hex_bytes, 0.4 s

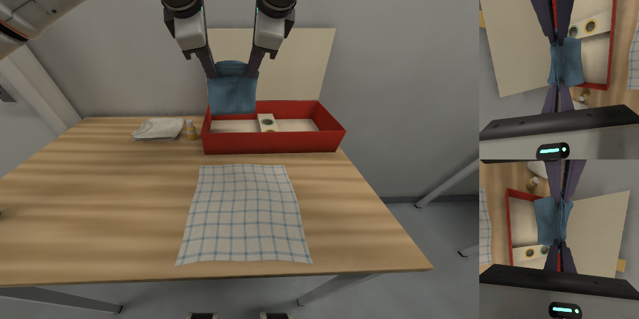R 32 120 486, -16 78 61, 8 -60 80, 7. L -76 121 484, 10 78 61, 12 60 -79, 6. Base. Head 0 43. Camera 1170, 0 68 73, 100 0 0

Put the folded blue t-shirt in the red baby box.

7D08EDA0278F7FF7EEF677D671F9F985480A807F68800800800800800
